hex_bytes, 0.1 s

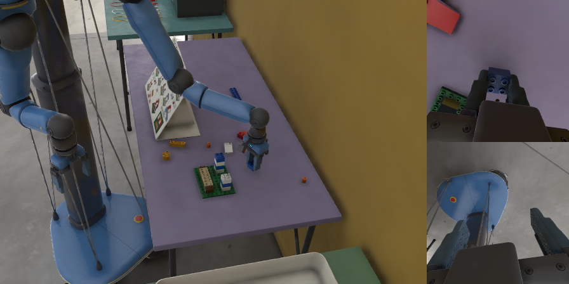R -414 1040 1010, 0 100 0, -62 0 -79, 94. L 201 1157 1236, 1 100 0, 60 -1 -80, 31. Base. Camera 1969, 3 65 76, 100 -4 0

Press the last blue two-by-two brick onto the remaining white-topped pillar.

80080080080080080000071A80F75F809819891FFF800800800
